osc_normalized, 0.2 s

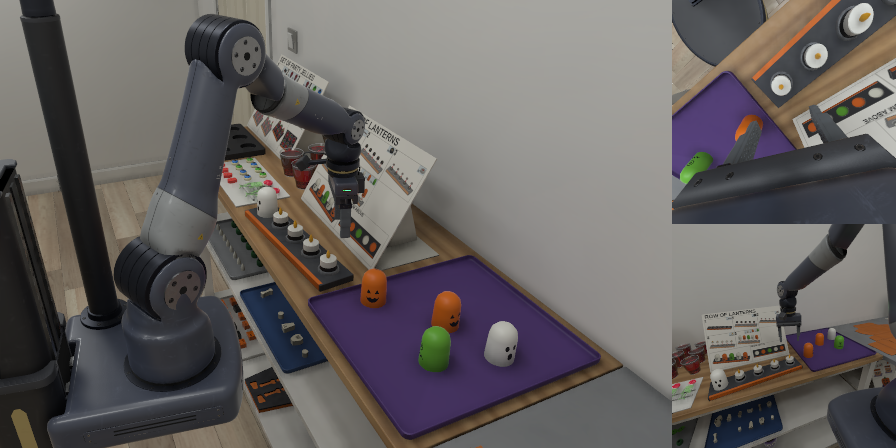R 437 239 141, 2 0 -100, 14 99 0, 72. Base. Camera 108 -792 738, 26 84 -48, 96 -28 2

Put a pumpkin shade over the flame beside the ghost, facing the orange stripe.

[0.098, -0.276, -0.040, 0.007, 0.019, 0.077, -0.31, 0.000, 0.000, 0.000]
